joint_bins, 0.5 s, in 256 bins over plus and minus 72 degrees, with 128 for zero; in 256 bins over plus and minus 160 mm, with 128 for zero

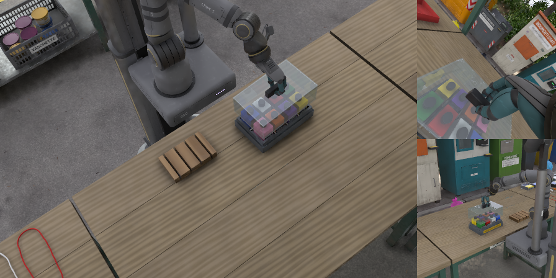R joints 4 -15 33 123 -13 37 36, 397 176 180, 0 1 -100, 100 4 0, 12, tips 13 27 105, 20 51 106, 5 51 105. Torso joints 521. Base. Camera 1025 -375 1285, -47 23 -85, 57 81 -10

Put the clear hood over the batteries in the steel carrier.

131 131 132 132 123 122 134 0 128 128 128 128 127 128 129 129 129 128 128 128 128
